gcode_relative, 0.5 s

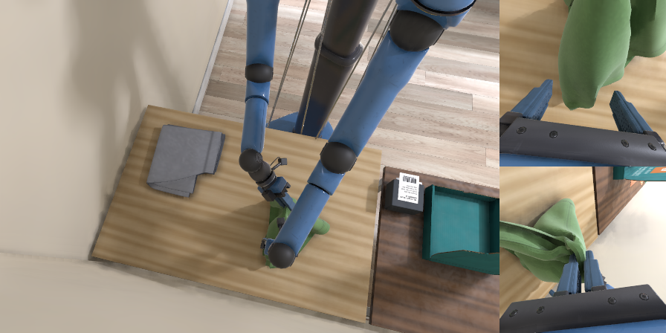R 486 205 219, 6 78 -62, -27 61 75, 12. L 606 253 141, -18 -8 -98, -41 91 0, 94. Base. Camera 736 248 1280, -25 -21 -94, -61 79 -2

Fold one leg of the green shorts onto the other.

T1 G91 G1 X0.5 Y0.1 Z-0.5 A0.0 B0.0 C0.0 S6.1
T2 G91 G1 X-0.3 Y0.0 Z-38.4
